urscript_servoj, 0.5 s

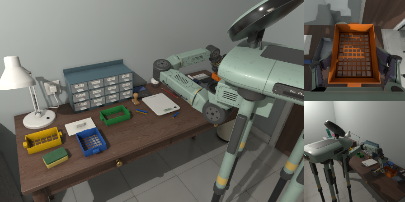R joints 5 100 79 113 80 58 -6, 365 -532 157, -26 -57 -78, -91 42 0, 105. Torso joints 573. Base. Camera 22 849 770, 47 -71 -53, -82 -57 3
servoj([0.0840, 1.7436, 1.3736, 1.9709, 1.3941, 1.0036, -0.1015])
rq_move(31)
set_torso([0.573])
set_base([0.000, 0.000, 0.0000])

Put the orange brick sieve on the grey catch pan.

servoj([0.2002, 1.6745, 1.3712, 1.5398, 1.2793, 1.1153, 0.2880])
rq_move(49)
